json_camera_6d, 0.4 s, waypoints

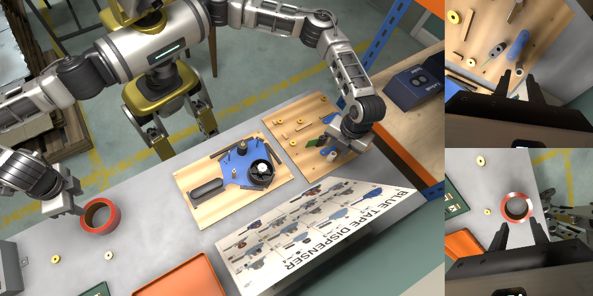R -371 140 679, 3 46 89, -36 -82 44, 44. L 347 7 801, 3 46 89, 77 55 -32, 33. Base. Camera 1659, -3 -46 -89
{"right": {"position": [-0.371, 0.140, 0.679], "rotation": [-0.933, 0.332, -0.137, -0.358, -0.823, 0.440], "gripper": 0.044}, "left": {"position": [0.347, 0.007, 0.801], "rotation": [0.634, -0.695, 0.339, 0.773, 0.550, -0.317], "gripper": 0.033}, "base": [0.000, 0.000, 0.000]}

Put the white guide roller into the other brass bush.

{"right": {"position": [-0.371, 0.140, 0.679], "rotation": [-0.933, 0.332, -0.137, -0.358, -0.823, 0.440], "gripper": 0.044}, "left": {"position": [0.349, 0.023, 0.833], "rotation": [0.633, -0.699, 0.333, 0.773, 0.552, -0.313], "gripper": 0.033}, "base": [0.000, 0.000, 0.000]}
